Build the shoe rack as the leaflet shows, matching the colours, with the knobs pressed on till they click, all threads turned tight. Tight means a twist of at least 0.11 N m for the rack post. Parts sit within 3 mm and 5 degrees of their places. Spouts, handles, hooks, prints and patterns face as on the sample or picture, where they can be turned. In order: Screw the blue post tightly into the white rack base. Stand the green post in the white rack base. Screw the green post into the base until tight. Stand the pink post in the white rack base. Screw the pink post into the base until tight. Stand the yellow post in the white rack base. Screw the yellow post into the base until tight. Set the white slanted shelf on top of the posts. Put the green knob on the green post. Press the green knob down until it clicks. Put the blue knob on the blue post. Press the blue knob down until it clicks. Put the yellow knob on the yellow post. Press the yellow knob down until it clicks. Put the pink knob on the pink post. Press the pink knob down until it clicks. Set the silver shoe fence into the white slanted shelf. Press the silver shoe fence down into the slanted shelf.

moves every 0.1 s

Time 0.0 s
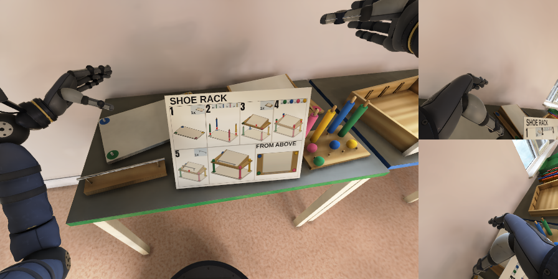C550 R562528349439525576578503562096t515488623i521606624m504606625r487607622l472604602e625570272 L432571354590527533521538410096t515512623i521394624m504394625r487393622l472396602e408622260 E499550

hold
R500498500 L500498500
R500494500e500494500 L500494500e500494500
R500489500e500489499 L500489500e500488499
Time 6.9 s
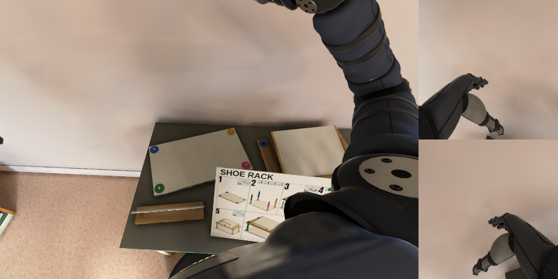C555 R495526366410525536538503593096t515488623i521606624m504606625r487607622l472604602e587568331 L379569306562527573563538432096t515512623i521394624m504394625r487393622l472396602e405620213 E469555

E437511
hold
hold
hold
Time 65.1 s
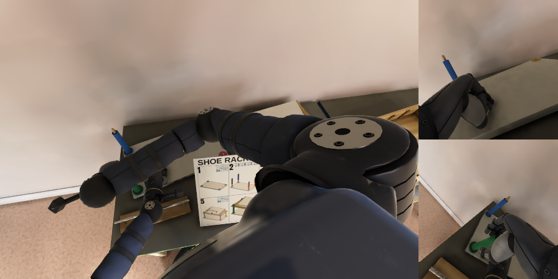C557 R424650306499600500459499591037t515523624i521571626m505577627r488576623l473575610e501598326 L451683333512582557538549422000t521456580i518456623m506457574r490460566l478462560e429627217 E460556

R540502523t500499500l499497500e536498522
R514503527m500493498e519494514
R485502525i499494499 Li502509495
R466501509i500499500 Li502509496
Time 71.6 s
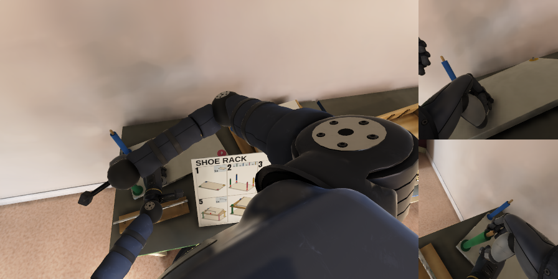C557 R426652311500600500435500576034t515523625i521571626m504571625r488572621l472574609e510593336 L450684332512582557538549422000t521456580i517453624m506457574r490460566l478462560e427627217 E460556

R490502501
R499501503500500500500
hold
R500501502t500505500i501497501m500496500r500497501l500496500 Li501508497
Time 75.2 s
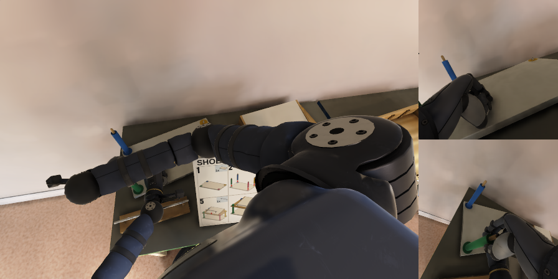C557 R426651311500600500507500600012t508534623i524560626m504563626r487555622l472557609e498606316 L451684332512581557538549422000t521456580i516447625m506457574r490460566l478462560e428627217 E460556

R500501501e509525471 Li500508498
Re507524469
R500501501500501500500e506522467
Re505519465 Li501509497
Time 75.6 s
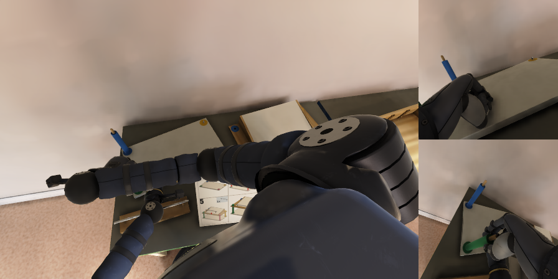C557 R425651311500600500507500600012t508534623i524560626m504563626r487555622l472557609e501616304 L451684332512581557538549422000t521456580i516448626m506457574r490460566l478462560e428627217 E460556

Rt515523492i496484494m500490496e504515465 Li501510497
R500501502500497500500t507509498i498494498m500496498
R501501502500493500500t500499500i500501500m500501500r500501500l500501500e506501507 L496514497
R501501502500491500500t500498500i501502500m501502500r500502500l500502500e507497518 L496506497i501510496
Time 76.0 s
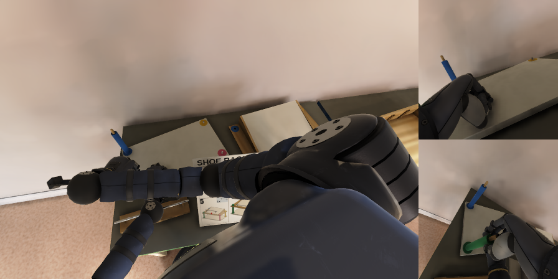C557 R426651311499600500502500600015t508533624i524561626m503564626r487555622l472557609e504620297 L451684333512581557538549422000t521456580i517450625m506457574r490460566l478462560e428627217 E460556

R500500502500490499500t500497500i500503500m501503500r500504500l500504500 L496496497
R499491501500493499500t500498499i500504500m500505500r500505500l500505500 L498485497498501501500
R499480500t503490500i499510500m500510500r500513500l500514500 L502476498499504502500i501507497
R500471499t506486500i498512500m500511500r500517500l500513500 L511478493498509504500i500501500
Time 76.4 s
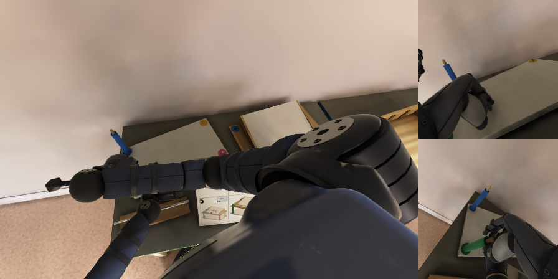C557 R426647311500600500493500600027t509527624i524567626m503569626r487562622l472564609e505619301 L451678331512583554536547419000t521457581i518458622m506457574r490460566l478462560e424625214 E460556

R502468500t506489500m500506499l500511500e493497500 L521484488498513506500i500498501e476490500
R512467507500498501500t504496500i498504499l500507500e502510476 L526491485498515507500
R525468515t501501500e511519459 L528496485498516507500i500498501
R539478520500499499500e520518471 L525497497499516507500i499498501
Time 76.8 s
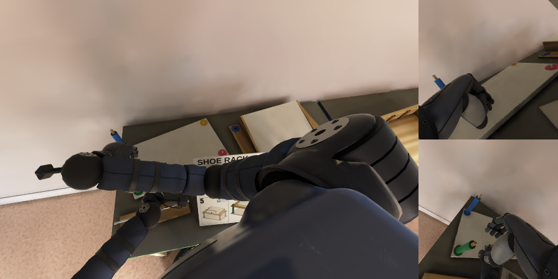C557 R432632314499600500491500600043t515517624i521575625m503575625r487576622l472577609e506622292 L461674324514586549512547413000t521456580i518455624m506457574r490460566l478462560e415622215 E460556

R546488524500498499500e528514490 L518497513499515507500i499498501
R547494527t500501500e535512502 L509498526500515508500i499498501
R547496528501498500500 L502500533500516508500
R546496526 L498506530501515507500
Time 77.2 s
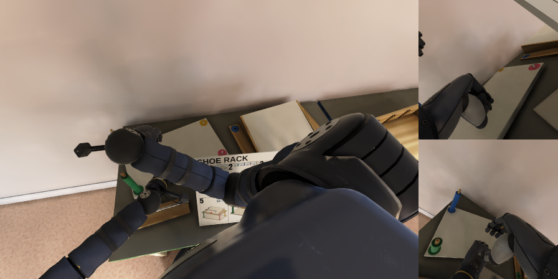C557 R452628324499600500488500599042t515518624i521575625m503575625r487576622l472577609e520627291 L466673333515588545486547413000t521456580i517453624m506457574r490460566l478462560e411615229 E460556

R546495525500498499500 L498512523501513506500
R546495524500498499500 L500516512501509504500
R546495524500498500500 L500516504501505502500
R546495525500498500500e542498510 L500511500
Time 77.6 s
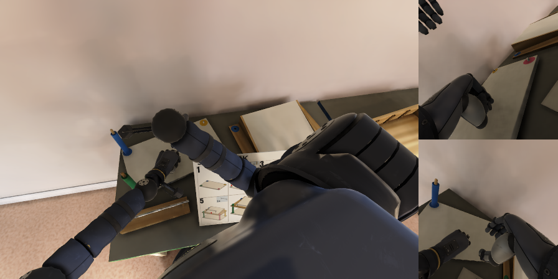C557 R472626336500600500485500599042t515518624i521575625m503575625r487576622l472577609e537628295 L466679340515588544470547417000t521456580i517454624m506457574r490460566l478462560e416615235 E460556

R546495525500498500500 L500504499
R546495525500498499500
R546495525501498499500
R547495523501498500500
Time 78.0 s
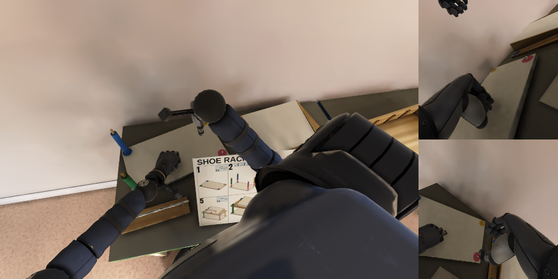C557 R493624347500600500482500598042t515518624i521575625m503575625r487576622l472577609e555626297 L466680340515588544470547417000t521456580i517454624m506457574r490460566l478462560e417615235 E460556

R548495521500498500500 L500500500
R550495519
R550495516500499500500
R551495511500498500500
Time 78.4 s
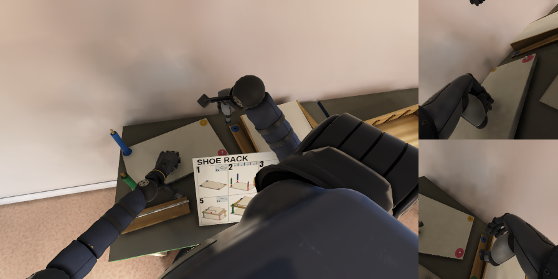C557 R515621355499600499479500598042t515518624i521575625m503575625r487576622l472577609e572621293 L466680340516588544470547417000t521456580i517454624m506457574r490460566l478462560e417615235 E460556

R552495507
R552495500501499499500
R552496494501498499500
R551496488
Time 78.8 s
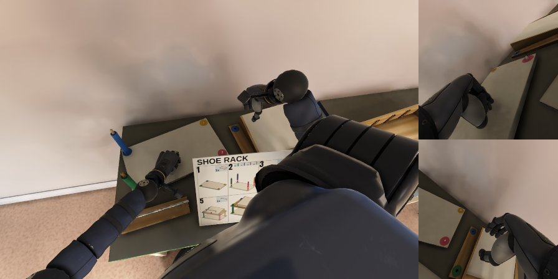C557 R538619355500600500476500597042t515518624i521575625m503575625r487576622l472577609e584617280 L466680340516588544470547417000t521456580i517454624m506457574r490460566l478462560e417615235 E460556

R550496482500499500500
R548496478500499500500
R547496475500498499500
R546497474
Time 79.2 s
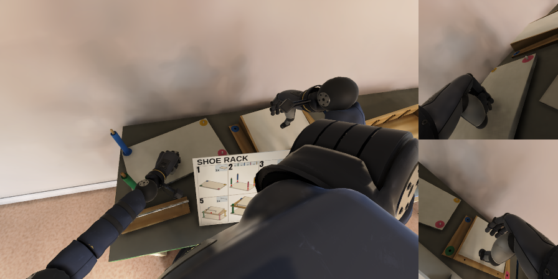C557 R559617346500600500473500596042t515518624i521575625m503575625r487576622l472577609e589613261 L466680340516588544470547417000t521456580i517454624m506457574r490460566l478462560e417615235 E460556

R546497475499499500500
R547497475499499500500
R547497475500498500500
R546499475e493495475
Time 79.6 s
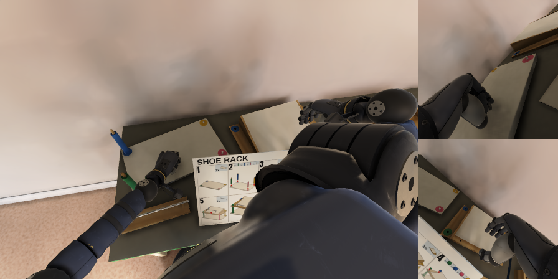C557 R580616334500600500471500596042t515518624i521575625m503575625r487576622l472577609e590608244 L466680340516588544470547417000t521456580i517454624m506457574r490460566l478462560e417615235 E460556

R545502475500499499500e491498481
R541514478499498499500e491498481
R535527481499498500500e488500482
R524538487
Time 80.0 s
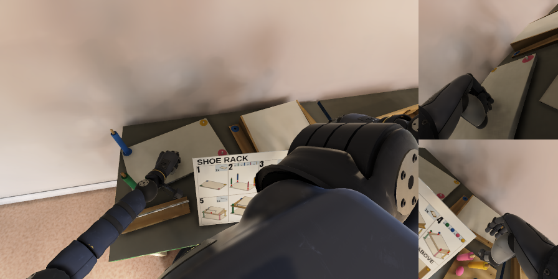C557 R598622324500600500469500595042t515518624i521575625m503575625r487576622l472577609e585608236 L466680340515588544470547417000t521456580i517454624m506457574r490460566l478462560e417615235 E460556

R514543492500499499500
R506536497500499499500e489503492
R501526499e494500494
R500514499e497501498
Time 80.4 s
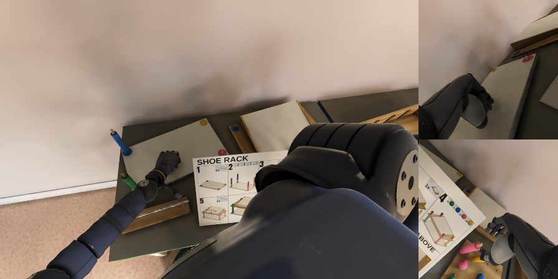C557 R602638322500600500468500595042t515518624i521575625m503575625r487576622l472577609e580609232 L466680340515588544470547417000t521456580i517454624m506457574r490460566l478462560e418615235 E460556

hold
hold
R500499500
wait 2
R501499499
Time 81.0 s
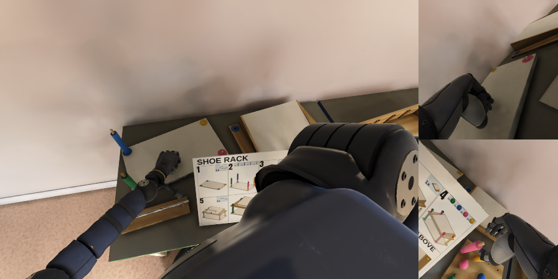C557 R602638322500600500468500595042t515518624i521575625m503575625r487576622l472577609e579610232 L466680340515588544470547417000t521456580i517454624m506457574r490460566l478462560e417615235 E460556

R501498498
R501498498
hold
hold
hold
